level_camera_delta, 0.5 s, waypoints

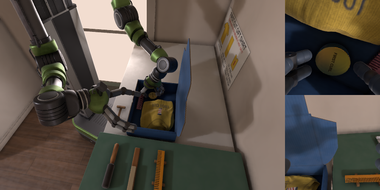R -34 429 302, 93 34 -11, -11 0 -99, 117, tips 0 -67 146, 12 66 147, -12 66 147. L 47 698 598, 5 98 17, -97 9 -23, 56, tips 0 37 145, 12 -36 146, -12 -36 146. Base. Camera 730, -1 76 65, 100 2 0

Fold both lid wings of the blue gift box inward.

R500500500500500500499i500500500m500500500 L506415509501494464501t500500500i500500500m500500500 B500500500
